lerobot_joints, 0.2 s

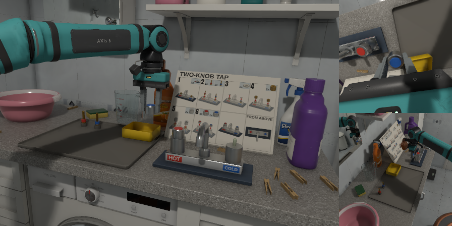R joints 20 7 80 0 94 -25, 683 -232 166, -1 -1 -100, -8 100 -1, 39. Camera -70 -622 381, 89 38 -26, 40 -91 4
{"j1.pos": 20.3, "j2.pos": 6.9, "j3.pos": 79.6, "j4.pos": -0.5, "j5.pos": 93.6, "j6.pos": -25.1, "grip.pos": 36}

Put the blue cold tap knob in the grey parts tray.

{"j1.pos": 15.2, "j2.pos": 4.6, "j3.pos": 86.9, "j4.pos": 0.0, "j5.pos": 88.5, "j6.pos": -19.9, "grip.pos": 27}
